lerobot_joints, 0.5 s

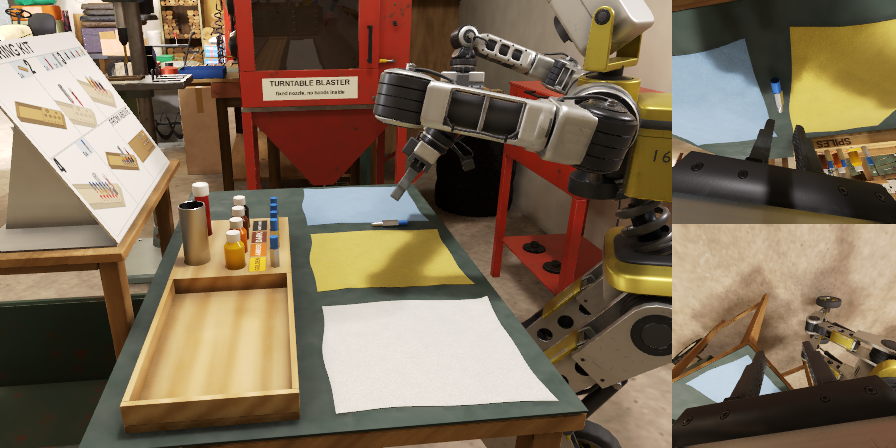R joints 90 75 -69 105 -73 106 -70, 376 -344 163, -5 20 -98, -97 -25 0, 51. L joints 102 19 -103 120 -111 99 110, 408 79 80, 49 28 -83, -22 96 20, 27. Torso joints 307. Base. Camera 75 1131 453, 38 -84 -37, -91 -41 -1
{"right_j1.pos": 89.6, "right_j2.pos": 75.4, "right_j3.pos": -69.0, "right_j4.pos": 104.7, "right_j5.pos": -72.5, "right_j6.pos": 106.3, "right_j7.pos": -70.4, "right_grip.pos": 46, "left_j1.pos": 101.8, "left_j2.pos": 19.0, "left_j3.pos": -102.5, "left_j4.pos": 120.3, "left_j5.pos": -110.8, "left_j6.pos": 99.5, "left_j7.pos": 109.8, "left_grip.pos": 24, "t1.pos": 307.4, "forward.pos": 0.0, "left.pos": 0.0, "turn_left.pos": 0.0}

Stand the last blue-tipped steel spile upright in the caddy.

{"right_j1.pos": 89.6, "right_j2.pos": 75.3, "right_j3.pos": -69.0, "right_j4.pos": 104.6, "right_j5.pos": -72.5, "right_j6.pos": 106.4, "right_j7.pos": -70.4, "right_grip.pos": 46, "left_j1.pos": 100.1, "left_j2.pos": 16.9, "left_j3.pos": -101.6, "left_j4.pos": 120.9, "left_j5.pos": -109.7, "left_j6.pos": 99.7, "left_j7.pos": 129.4, "left_grip.pos": 27, "t1.pos": 306.3, "forward.pos": 0.1, "left.pos": 0.0, "turn_left.pos": 0.0}
